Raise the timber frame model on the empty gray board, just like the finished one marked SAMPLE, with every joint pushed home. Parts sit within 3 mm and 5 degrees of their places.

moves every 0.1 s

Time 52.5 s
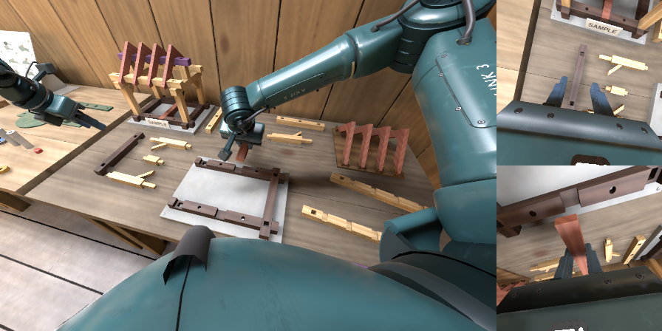C548 R497589352506588547403494524023e563510324 L381577363512588545597500474044e378526263 E485548

R484498450499501501500e479490498
R485499450500501501500e477493498
R485502451500500502500e474495498
R485504453
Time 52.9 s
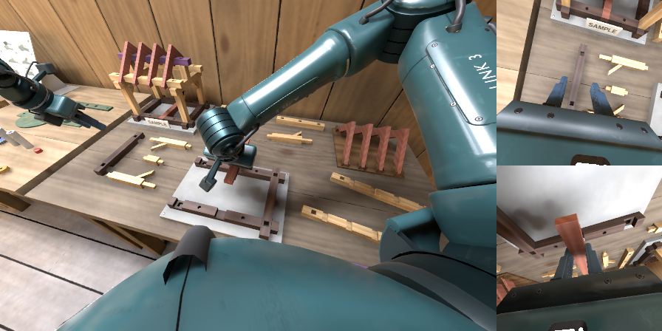C548 R491588333505588547404492525023e553506323 L381577363512588545597500474044e378526263 E485548

R487507459500500501500
R490509469
R494509480
R497508489
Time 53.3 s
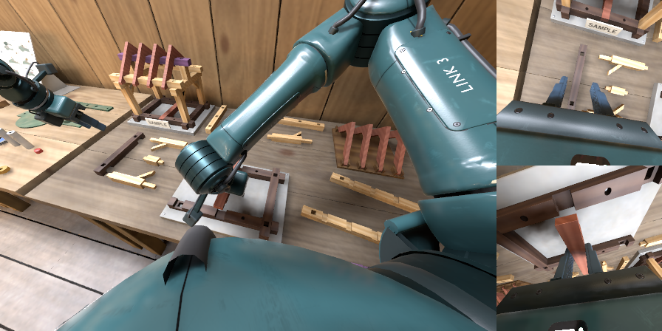C548 R486592316504588547404491525023e542508322 L381577363512588545597500474044e378526263 E485548

R499505496
R499502499500500501500
hold
hold
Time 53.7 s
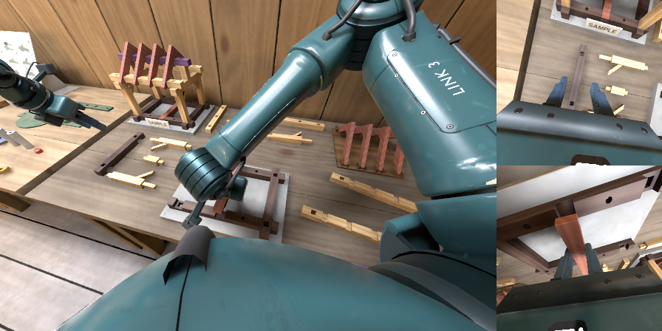C548 R485594315503588547404490525023e541509323 L381577363512588545597500474044e378526263 E485548

R500502502
R499505503
R499506502
R500506500
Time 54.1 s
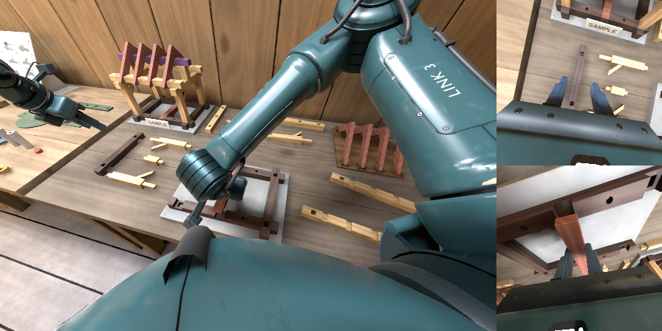C548 R485595315503588547404490525023e540510323 L381577363512588545597500474044e378526263 E485548

R500508500
R500510500
R500507500
hold
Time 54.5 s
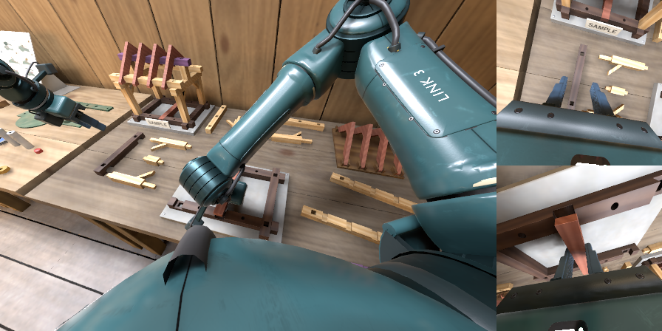C548 R485599315503588547404490525023e539512323 L381577363512588545597500474044e378526263 E485548

hold
hold
R500504500
R500508500
R501507500
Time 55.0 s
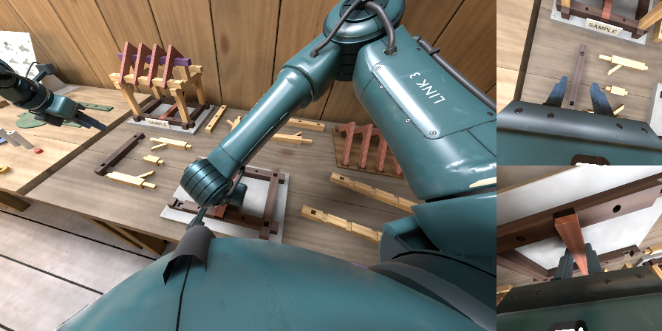C548 R485601315503588547404490525023e538513324 L381577363512588545597500474044e378526263 E485548

R502503500500499500500
R504503499500499499500
R504503499
hold
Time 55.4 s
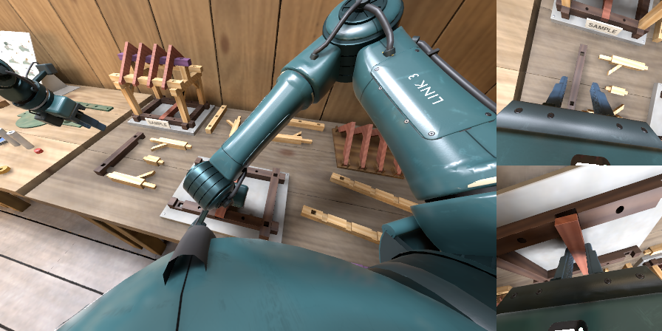C548 R486601315502588548404489525023e539513324 L381577363512588545597500474044e378526263 E485548

R503502499500500499500
R502503499499500496500
R502504499498500494500
R502503499499500495500
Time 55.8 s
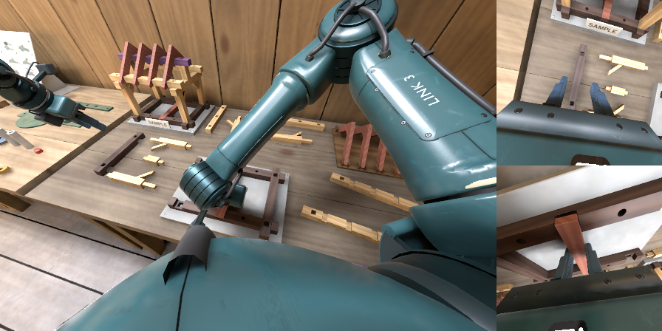C548 R486602315506588546403494525023e537514324 L381577363512588545597500474044e378526263 E485548

hold
hold
R501504500499500498515
R501506500499500496500
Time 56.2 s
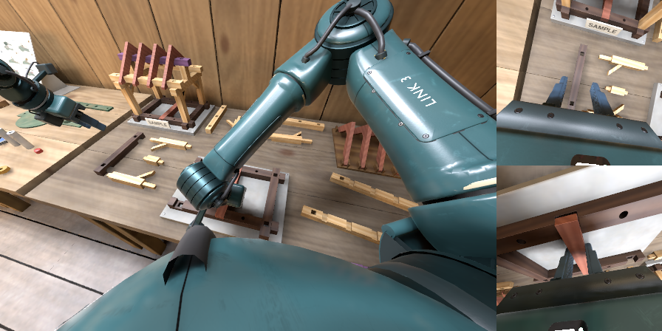C548 R486603315509588546403497525026e536514324 L381577363512588545597500474044e378526263 E485548

R500504500
hold
R500500500500500499500
hold
